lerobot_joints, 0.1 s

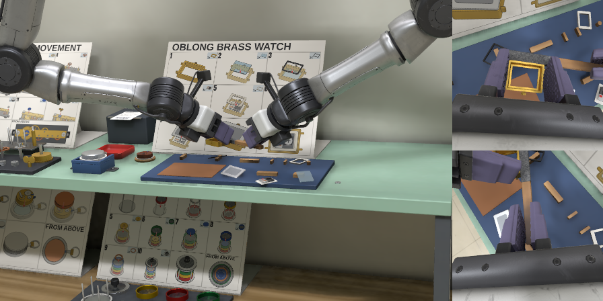R joints 34 43 -111 109 131 29 88, 251 -74 937, 40 72 -57, 88 -48 1, 11. L joints 1 28 -72 106 141 45 66, 280 18 937, 70 -41 -59, -51 -86 0, 45. Torso joints 613. Base. Camera -1285 -562 1331, 91 33 -25, 33 -94 -5
{"right_j1.pos": 33.7, "right_j2.pos": 42.8, "right_j3.pos": -110.8, "right_j4.pos": 108.8, "right_j5.pos": 130.8, "right_j6.pos": 29.5, "right_j7.pos": 88.3, "right_grip.pos": 12, "left_j1.pos": 1.1, "left_j2.pos": 28.4, "left_j3.pos": -71.6, "left_j4.pos": 106.2, "left_j5.pos": 141.3, "left_j6.pos": 45.1, "left_j7.pos": 66.1, "left_grip.pos": 48, "t1.pos": 613.5, "forward.pos": 0.0, "left.pos": 0.0, "turn_left.pos": 0.0}

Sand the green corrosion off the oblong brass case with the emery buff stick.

{"right_j1.pos": 32.5, "right_j2.pos": 46.2, "right_j3.pos": -111.1, "right_j4.pos": 110.0, "right_j5.pos": 125.5, "right_j6.pos": 28.4, "right_j7.pos": 91.6, "right_grip.pos": 0, "left_j1.pos": 1.2, "left_j2.pos": 28.5, "left_j3.pos": -71.4, "left_j4.pos": 106.3, "left_j5.pos": 141.2, "left_j6.pos": 45.3, "left_j7.pos": 66.1, "left_grip.pos": 37, "t1.pos": 612.5, "forward.pos": 0.0, "left.pos": -0.2, "turn_left.pos": 0.0}
